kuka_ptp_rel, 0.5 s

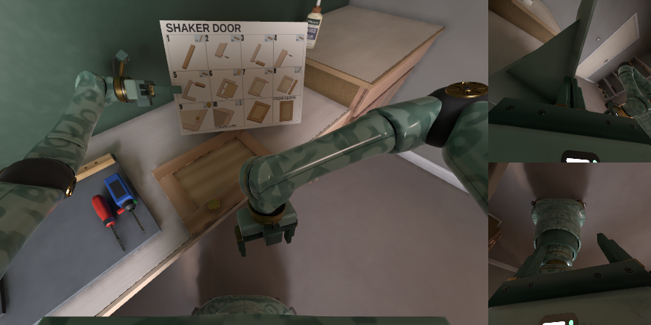R joints 98 18 -109 123 118 -89 115, 287 -50 816, -25 -6 -97, 26 -97 -1, 100. L joints 69 25 -23 44 146 -100 158, 675 196 974, 19 -97 -12, -84 -23 49, 3. Torso joints 246. Base. Head 0 53. Camera 180 1 1272, 60 0 -80, 0 -100 0

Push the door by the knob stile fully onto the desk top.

R: PTP_REL {A1 0.02, A2 0.06, A3 -0.05, A4 0.16, A5 -0.09, A6 0.02, A7 0.11}
L: PTP_REL {A1 -0.17, A2 0.13, A3 0.04, A4 0.40, A5 0.01, A6 0.11, A7 0.11}
L: GRIP(0.4)
SET_base({forward 44.4, left -50.0, turn_left 11.83})
